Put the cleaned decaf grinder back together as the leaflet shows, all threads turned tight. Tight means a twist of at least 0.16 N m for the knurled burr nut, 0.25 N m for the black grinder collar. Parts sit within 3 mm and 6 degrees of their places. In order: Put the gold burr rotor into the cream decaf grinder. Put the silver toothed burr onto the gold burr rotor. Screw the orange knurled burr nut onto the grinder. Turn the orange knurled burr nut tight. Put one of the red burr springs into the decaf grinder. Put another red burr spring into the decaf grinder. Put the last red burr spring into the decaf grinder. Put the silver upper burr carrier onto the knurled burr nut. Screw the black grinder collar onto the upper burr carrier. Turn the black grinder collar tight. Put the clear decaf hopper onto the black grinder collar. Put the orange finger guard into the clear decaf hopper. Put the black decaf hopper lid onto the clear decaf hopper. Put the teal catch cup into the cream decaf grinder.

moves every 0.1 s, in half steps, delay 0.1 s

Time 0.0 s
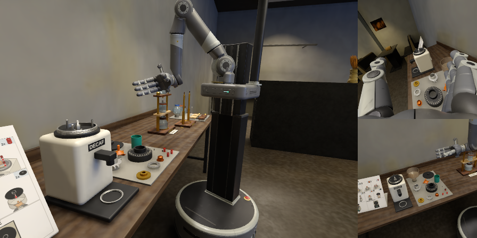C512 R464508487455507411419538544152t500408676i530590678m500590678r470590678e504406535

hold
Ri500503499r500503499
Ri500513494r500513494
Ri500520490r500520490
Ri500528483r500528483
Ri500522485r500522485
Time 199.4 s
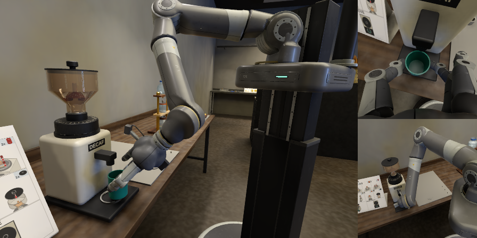C512 R456579377430571509511499599052t500462676i530602674m500536678r470598676e487449426

hold
R488500505
R473504510502500500500
R471508510
R477514506
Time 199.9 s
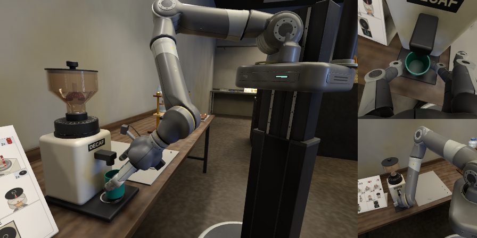C512 R452579378430571510512498599052t500462676i530602674m500536678r470598676e487449426

R488516505
R498514502
R500508500
hold
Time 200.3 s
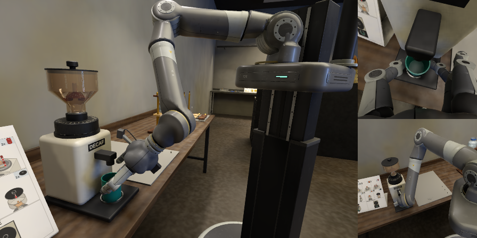C512 R450583379430571509511498599052t500462676i530602674m500536678r470598676e487451426

hold
Rt500508499i500505497m500485497r500500499
Rt500503499i500502499m500495499r500500499
Rt500499500i500501500m500501500r500501500
Rt500498500m500502500r500501500
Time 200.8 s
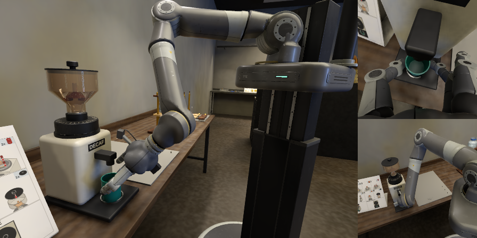C512 R450583379430571509511498599053t500461676i530603673m500537678r470597675e487452426

Rt500497500m500503500
Rt500496500i500498501m500504500
Rt500491500i500511493m500509500r500513493
Ri500514491r500519488
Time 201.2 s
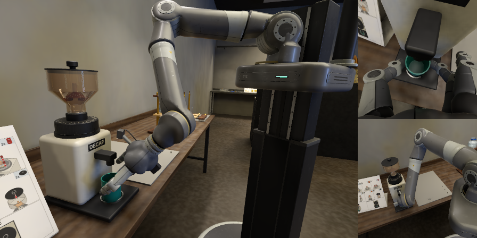C512 R450583379430571509511498599060t500458676i530602674m500541678r470599675e487452426

Ri500512492m500505500r500518488
Ri500507495r500509493
R504498498i500505496r500506495
R521488492i500505496r500505496
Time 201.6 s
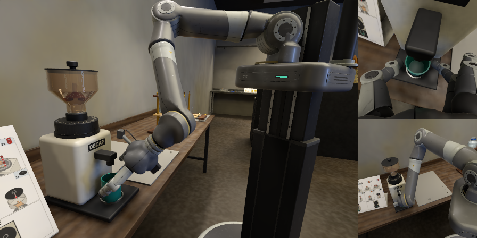C512 R450583379430571510512498599073t500451676i530615665m500547678r470616664e487452426

R539476485i500505496r500505496
R552466482i500505496e501482492
R554462482i500505495r500505496e503482490
R554452482i500505495r500504496e503468488
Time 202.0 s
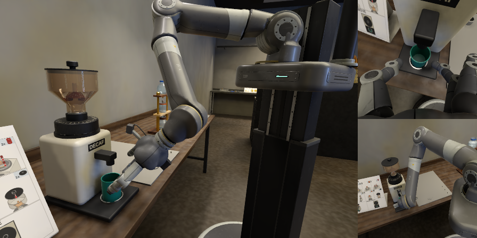C512 R459577376430571509511498599073t500451676i530620661m500547678r470621661e487449425

R554440480
R552430482i500503497r500504496
R548428484e513442483
R539434487i500503497e515448487
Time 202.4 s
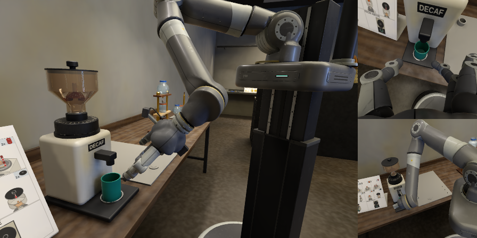C512 R470563372430571509511498599073t500451676i530619662m500547678r470621660e488439421

R531450491i500503497e513458487
R517472493i500503497
Ri500503497
R500500500i500504496r500505496
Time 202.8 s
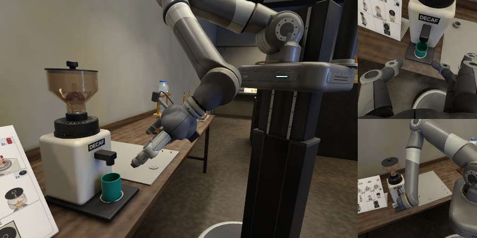C512 R476554370430571509511498599073t500451676i530616664m500547678r470621660e491430419

hold
Ri500506495r500503497
hold
hold
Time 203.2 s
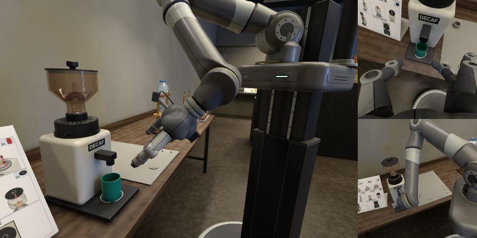C512 R476554370430571509511498599073t500451676i530616664m500547678r470625657e491430419

Ri500505496
Ri500505496
Ri500505496
Ri500504496
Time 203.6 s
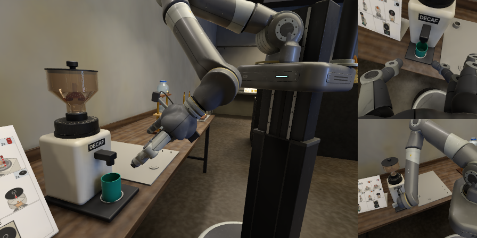C512 R476554370430571510511498599073t500451676i530621660m500547678r470625656e491430419

Ri500503497
hold
hold
hold
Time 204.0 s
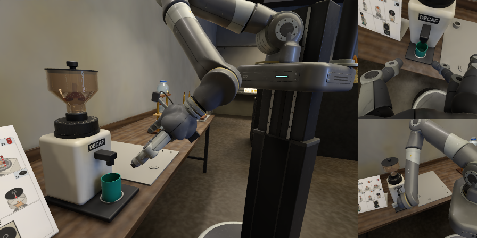C512 R476554370430571510511498599073t500451676i530624657m500547678r470625656e491430419

hold
hold
hold
hold
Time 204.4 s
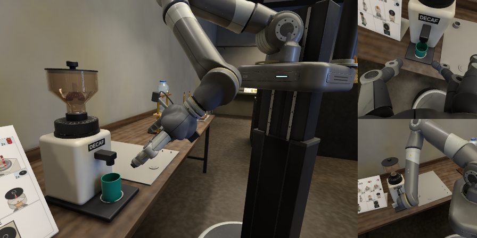C512 R476554370430571510511498599073t500451676i530624657m500547678r470625656e491430419

done
